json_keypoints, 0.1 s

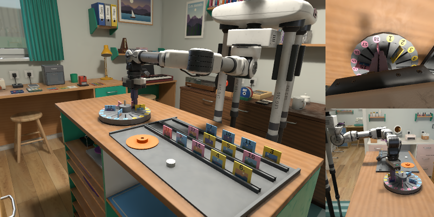R 587 -406 63, 1 0 -100, -17 98 -1, 2. Base. Camera 1288 346 336, -74 -60 -29, -63 77 2
{"arm": {"points": [586.6, -405.3, 183.4, 589.1, -416.5, 63.4, 585.4, -395.1, 63.3]}, "base": [0.0, 0.0, 0.000]}

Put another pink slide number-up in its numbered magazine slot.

{"arm": {"points": [586.5, -405.3, 175.4, 589.0, -415.7, 55.4, 585.5, -396.0, 55.3]}, "base": [-0.1, 0.1, 0.000]}
